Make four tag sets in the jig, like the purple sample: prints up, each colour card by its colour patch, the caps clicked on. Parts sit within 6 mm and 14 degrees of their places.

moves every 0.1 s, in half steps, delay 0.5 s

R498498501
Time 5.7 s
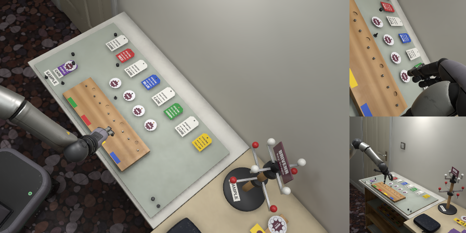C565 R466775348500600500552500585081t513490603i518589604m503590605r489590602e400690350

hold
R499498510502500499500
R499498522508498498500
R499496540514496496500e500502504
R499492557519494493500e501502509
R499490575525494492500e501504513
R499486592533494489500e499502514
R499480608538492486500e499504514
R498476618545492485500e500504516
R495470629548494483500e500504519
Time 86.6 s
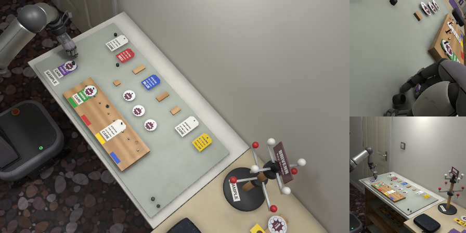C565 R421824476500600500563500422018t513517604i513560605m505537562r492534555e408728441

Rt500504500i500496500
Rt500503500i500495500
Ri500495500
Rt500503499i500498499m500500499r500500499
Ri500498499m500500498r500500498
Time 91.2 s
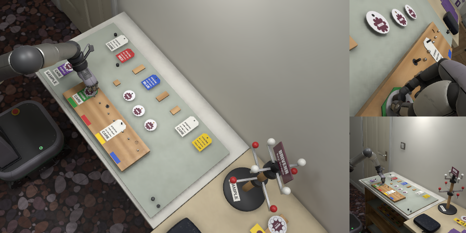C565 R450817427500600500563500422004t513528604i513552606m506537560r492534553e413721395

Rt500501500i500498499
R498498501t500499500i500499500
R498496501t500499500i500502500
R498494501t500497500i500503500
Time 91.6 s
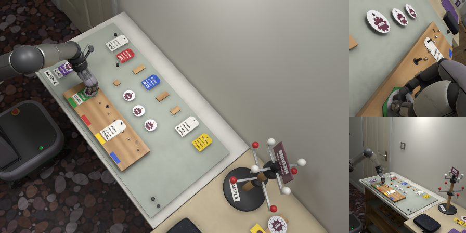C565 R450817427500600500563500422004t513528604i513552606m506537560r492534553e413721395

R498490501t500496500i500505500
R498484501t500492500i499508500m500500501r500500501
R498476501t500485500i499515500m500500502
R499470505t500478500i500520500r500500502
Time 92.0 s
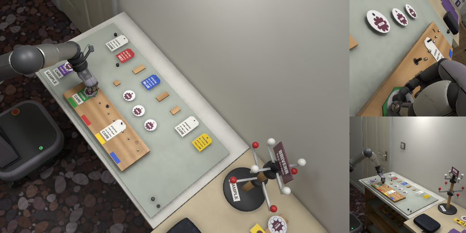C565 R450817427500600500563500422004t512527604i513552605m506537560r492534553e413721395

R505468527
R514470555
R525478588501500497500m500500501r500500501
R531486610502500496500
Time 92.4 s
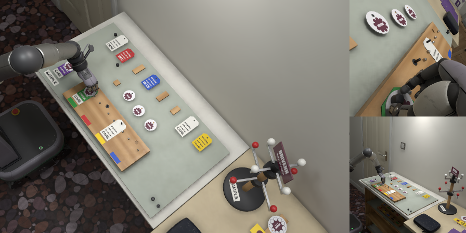C565 R450816427500600500563500422011t512523604i513557606m506537560r492534553e413720395

R535492624503500493500
R536496630
R534498631504500495500
R534500631504500495500
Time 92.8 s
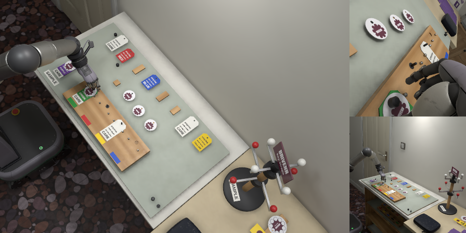C565 R451811430500600500563500422041t512503605i513576606m506537562r492534555e412719396

R534500631504498495500
R536500630503498493500
R536500630503498493500
R534500631503500493500
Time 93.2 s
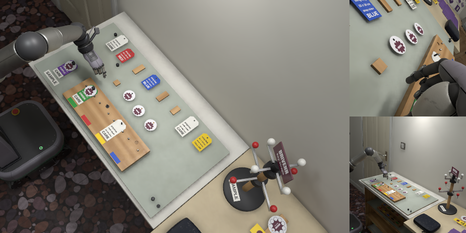C565 R457810447503600501563499422043t512501604i513577606m506537562r492534555e415721410

R533504625503500493500
R529512615504500495500
R523522589504500495500
R516528562
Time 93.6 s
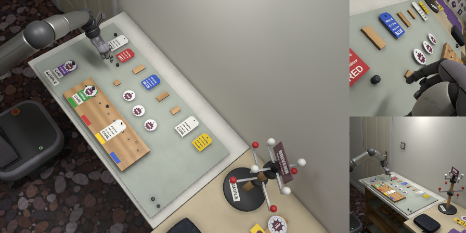C565 R463810468505600502563498422043t512501604i513577606m506537562r492534555e416728427

R509522534
hold
hold
hold
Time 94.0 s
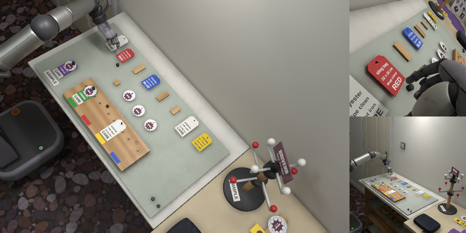C565 R469811487508600503563497422043t512501604i513577606m506537562r492534555e415740443

hold
hold
hold
hold
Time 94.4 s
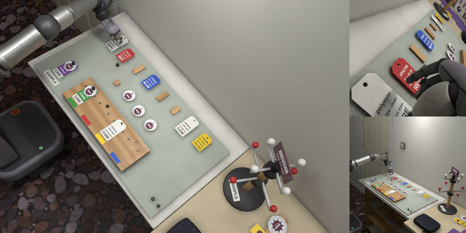C565 R471815495509600504563498422043t512501604i513577606m506537562r492534556e413750450

R497496499
hold
R497496499
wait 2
R499512498
R502528496
R502542496
R501546497
R500540500
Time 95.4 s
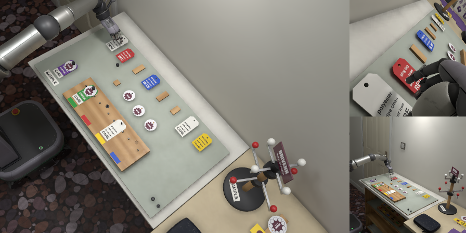C565 R471815495509599505563498422043t512501604i513577606m506537562r492534555e413750450

R497530499
R497518499
hold
hold
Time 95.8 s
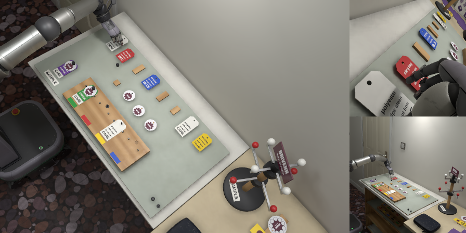C565 R471819495509599504563498422043t512501604i513577606m506537562r492534555e413752451

hold
hold
Rt501505500i500496500
hold
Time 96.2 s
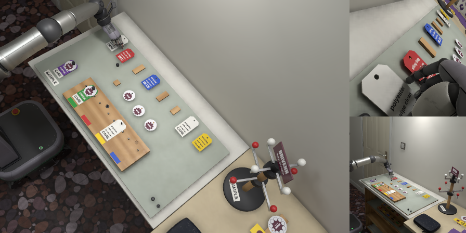C565 R471824495509599504563498422043t512501604i513577606m506537562r492534556e413755451

Rt500505500
Rt500504500i500497500
Rt500504500i500496500
Rt500504500
Rt500499500i500500499
Rt500501500i500499500m500500499r500500499
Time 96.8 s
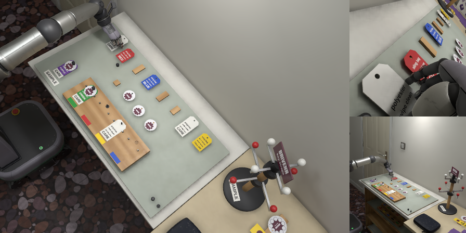C565 R471824495509599505563498422037t513505604i513573606m506537562r492534555e413755451

R498496501t500502500i500498500m500500498
R498492501r500500498
R498482501
R497470499
R497456490m500500499
R494440478
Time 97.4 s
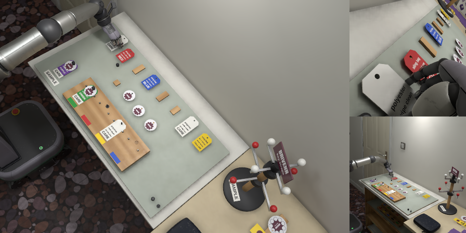C565 R471824495509599505563498422035t513507604i513572605m506537562r492534555e413755451

R491438450
R485444416e515398424
R479460384
R474478364
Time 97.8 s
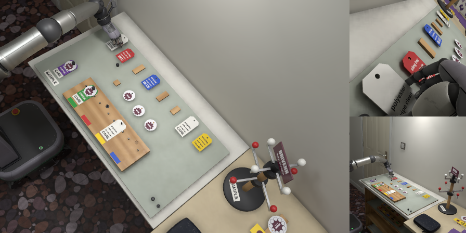C565 R472822495509599505563498422034t513507604i513572605m506537561r492534554e413754451

R470490357
R468496354
R468498354
R468500354
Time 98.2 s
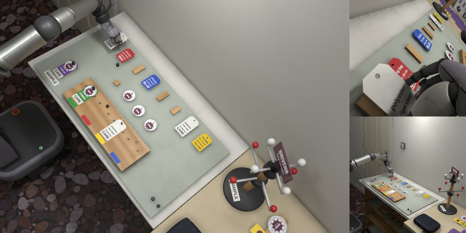C565 R471814489510599505563497422034t513507604i513572605m506537560r492534554e415744444

R469500355
R469500355
R469500355
R469500355
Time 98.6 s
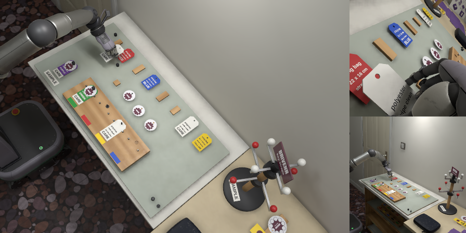C565 R467811468510599505563498422034t513507604i513572605m506537560r492534554e417729427

R470500357e461482384
R472500356
R472500360
R471502366498500501500e436462443
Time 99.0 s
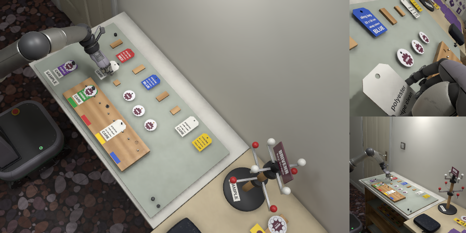C565 R463811444510599505563498422034t513507604i513572605m506537560r492534554e415722408

R473504381e435444497
R478504401e445442533
R485502432e463458536
R492500460
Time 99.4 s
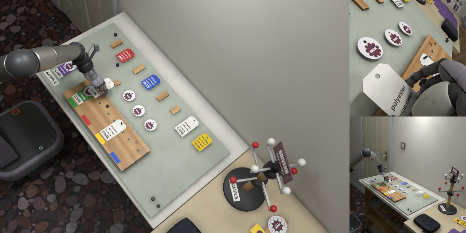C565 R459811422510599505563498422034t513507604i513572605m506537560r492534554e410719389

hold
hold
hold
hold
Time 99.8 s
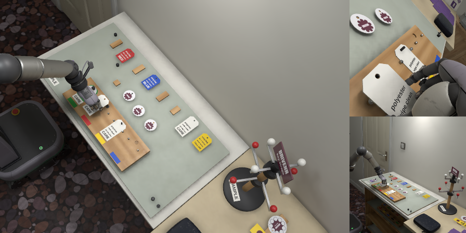C565 R455812402509599505563498423034t513507604i513572605m506537560r492534554e400712383

hold
hold
R499500503
R500502504
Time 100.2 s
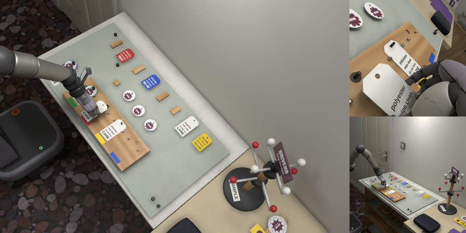C565 R454812397509599505563498422034t513507604i513572605m506537560r492534554e398710386

hold
hold
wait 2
R506504510e511500522
R514510520499500503500e520500544
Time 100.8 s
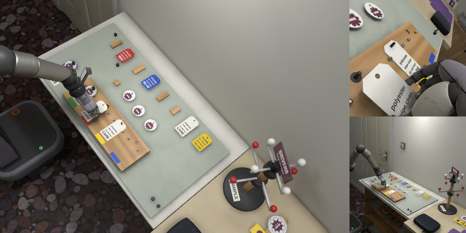C565 R454812397509599504563498422034t513507604i513572605m506537560r492534554e398710386

R519516524e526502555
R517520520498500504500e526506552
R513520511e522508540
R508518502e517506532
R503514498e512506521
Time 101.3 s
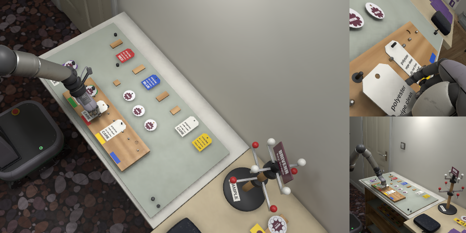C565 R455813398509599504563498422034t513507604i513572605m506537560r492534554e398710387

R499512498
R498512501
R498510501
R499508503
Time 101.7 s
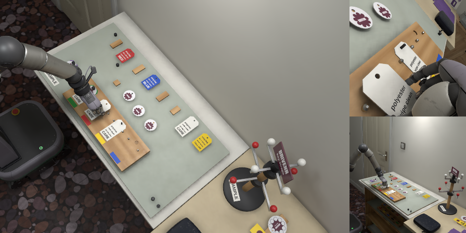C565 R458816400507600504563498422034t513507604i513572605m506537560r492534554e402710395

hold
hold
hold
R498498501
